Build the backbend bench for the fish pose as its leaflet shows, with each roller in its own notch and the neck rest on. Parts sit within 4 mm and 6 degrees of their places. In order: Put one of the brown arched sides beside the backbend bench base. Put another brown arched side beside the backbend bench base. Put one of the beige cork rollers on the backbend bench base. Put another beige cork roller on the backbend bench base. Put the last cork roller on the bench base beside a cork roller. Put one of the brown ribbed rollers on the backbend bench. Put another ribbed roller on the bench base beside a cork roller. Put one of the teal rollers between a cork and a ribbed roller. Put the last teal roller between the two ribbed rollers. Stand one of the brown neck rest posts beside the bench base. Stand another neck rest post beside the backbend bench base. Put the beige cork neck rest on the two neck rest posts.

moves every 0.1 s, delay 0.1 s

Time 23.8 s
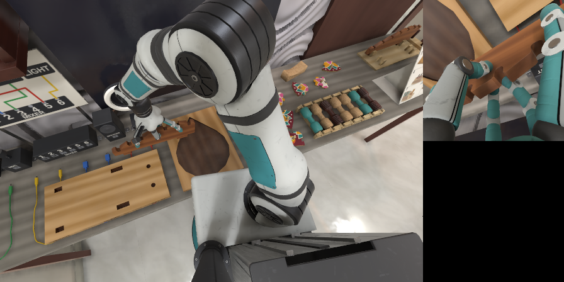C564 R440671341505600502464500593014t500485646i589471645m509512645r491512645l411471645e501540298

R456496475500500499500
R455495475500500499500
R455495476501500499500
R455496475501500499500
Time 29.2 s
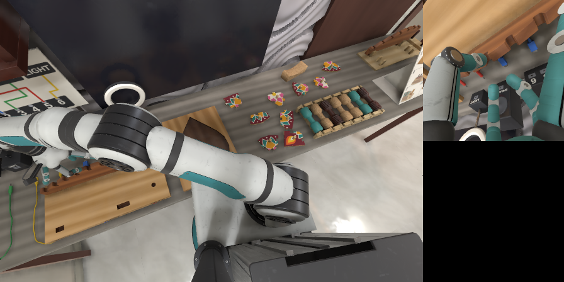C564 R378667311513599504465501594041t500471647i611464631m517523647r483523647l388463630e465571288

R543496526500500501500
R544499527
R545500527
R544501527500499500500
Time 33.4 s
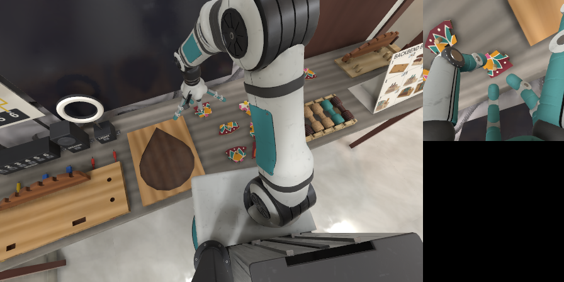C564 R482672377506600502463501593041t500471647i612464630m517523647r483523647l388463629e516540311

B514434500
B514432500
B514431500
B514430500
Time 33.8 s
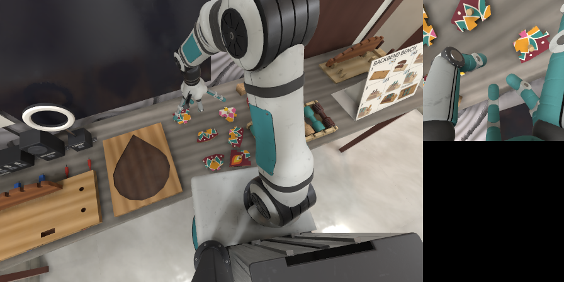C564 R482672377506600502463501593041t500471647i612464630m517523647r483523647l388463629e516540311

B515429500
B515429500
B515429500
B515429500
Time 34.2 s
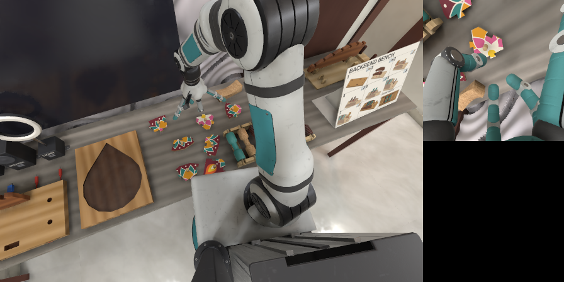C564 R482672377506600502463501593041t500471647i612464630m517523647r483523647l388463629e516540311

B514429500
B514431500
B514433500
B514435501
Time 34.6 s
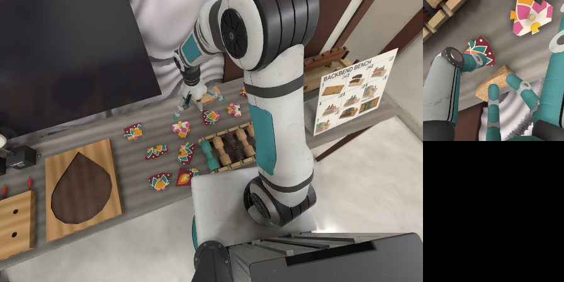C564 R482672377506600502463501593041t500471647i612464630m517523647r483523647l388463629e515540311

B513437501
B512439500
B512443500
B511447500
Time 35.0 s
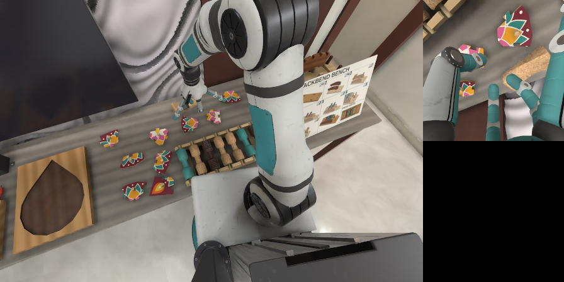C564 R482672377506600502463501593041t500471647i612464630m517523647r483523647l388463629e515540311

B510450500
B509454500
B509459500
B508464500
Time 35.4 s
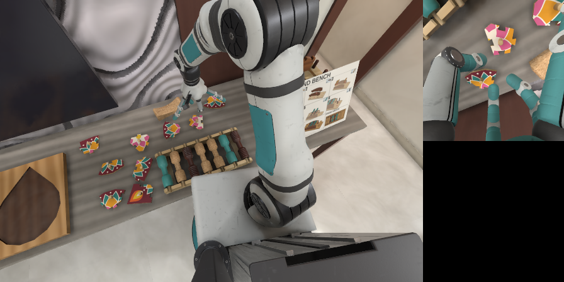C564 R482672377506600502463501593041t500471647i612464630m517523647r483523647l388463629e517540312

B507468500
B505473500
B504478500
B503484500
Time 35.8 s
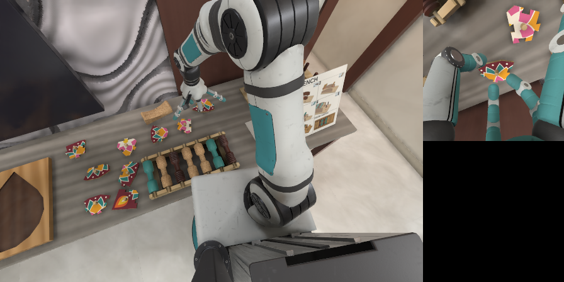C564 R482672377506600502463501593041t500471647i612464630m517523647r483523647l388463629e515540311

B502489500
hold
hold
hold
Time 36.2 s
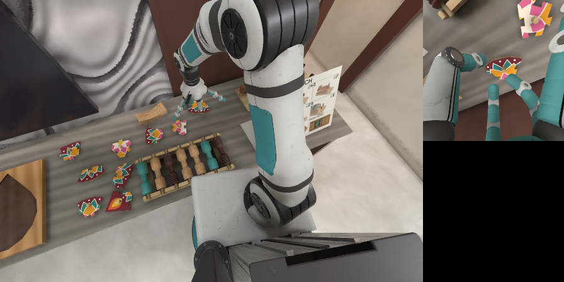C564 R482672377506600502463501593041t500471647i612464630m517523647r483523647l388463629e515540311

hold
hold
R503499500
R508498504
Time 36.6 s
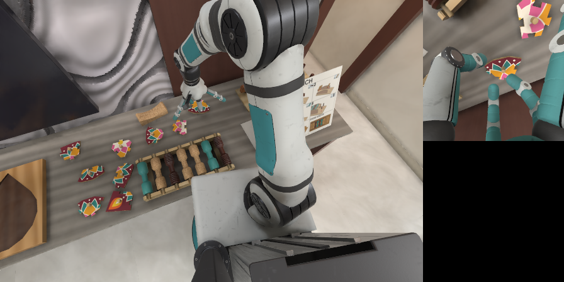C564 R482672377506600502463501593041t500471647i612464630m517523647r483523647l388463629e516540311

R516498509
R528497516
R537497522
R543496526500500501500
